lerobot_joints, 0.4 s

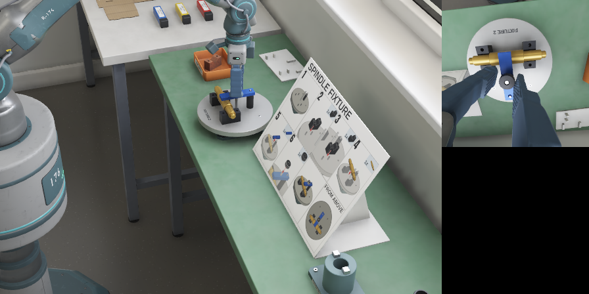R joints -30 48 79 0 52 27, 599 321 114, 0 0 -100, -4 100 0, 33. Torso joints 178. Base. Camera 756 -1378 1235, -9 78 -62, 99 12 0
{"j1.pos": -29.6, "j2.pos": 48.4, "j3.pos": 79.4, "j4.pos": -0.2, "j5.pos": 52.2, "j6.pos": 27.4, "grip.pos": 37, "t1.pos": 178.0, "forward.pos": 0.0, "left.pos": 0.0, "turn_left.pos": 0.0}

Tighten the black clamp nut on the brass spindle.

{"j1.pos": -29.5, "j2.pos": 46.6, "j3.pos": 82.9, "j4.pos": 0.0, "j5.pos": 50.3, "j6.pos": -27.3, "grip.pos": 37, "t1.pos": 178.0, "forward.pos": 0.0, "left.pos": 0.2, "turn_left.pos": 0.0}
